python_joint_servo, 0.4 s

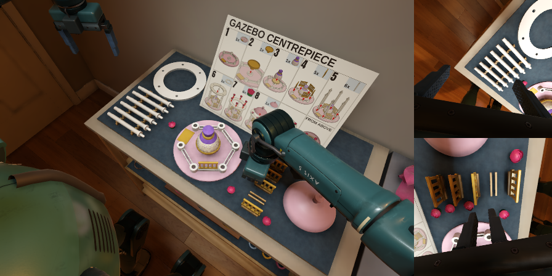R joints 101 43 -112 109 -88 73 144, 433 -178 90, 1 0 -100, -99 -17 -1, 20. L joints 102 68 -89 100 -83 101 -117, 439 364 229, 0 -1 -100, 50 -86 1, 110. Torso joints 371. Base. Camera 168 -213 647, 43 30 -85, 57 -82 0
right.servo_j([1.757, 0.752, -1.960, 1.901, -1.534, 1.278, 2.521])
right.gripper.move(0.020)
left.servo_j([1.782, 1.187, -1.548, 1.751, -1.447, 1.764, -2.035])
left.gripper.move(0.110)
torso.move(0.371)
base.move(0.000, 0.000, 0.000)

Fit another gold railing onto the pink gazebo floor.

right.servo_j([1.745, 0.838, -1.973, 1.865, -1.547, 1.269, 2.538])
left.servo_j([1.781, 1.187, -1.549, 1.752, -1.448, 1.763, -2.035])
